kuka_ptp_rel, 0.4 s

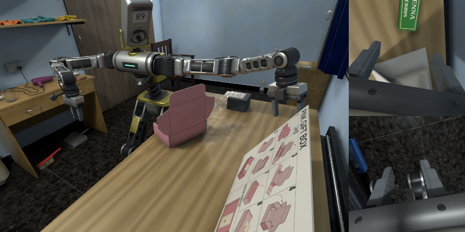R joints 92 39 -93 111 86 -87 72, 419 -129 76, 9 0 -100, 0 -100 0, 40. L joints 97 107 -71 56 68 -97 98, 134 792 170, 4 23 -97, 45 87 22, 76. Torso joints 311. Base. Camera 844 766 528, -72 -48 -49, -53 85 -6

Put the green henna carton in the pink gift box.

L: PTP_REL {A1 -2.22, A2 -4.66, A3 -0.71, A4 -9.57, A5 -3.63, A6 1.85, A7 0.95}
